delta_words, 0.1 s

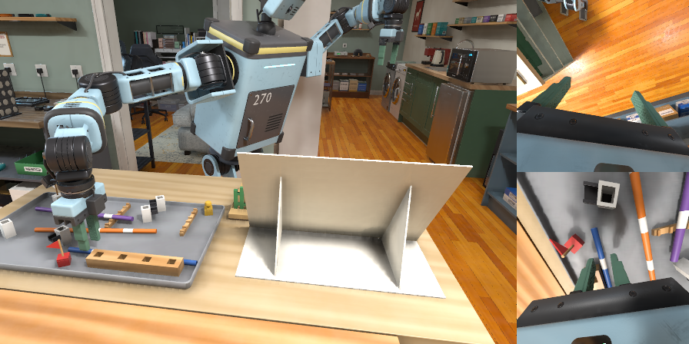R -376 438 617, 0 100 0, 15 0 99, 28. L 525 109 1402, 0 100 0, 68 0 73, 110. Base. Camera 1339, 0 40 92, 100 -1 0

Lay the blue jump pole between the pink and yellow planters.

R down 15 L right 0 B500500500
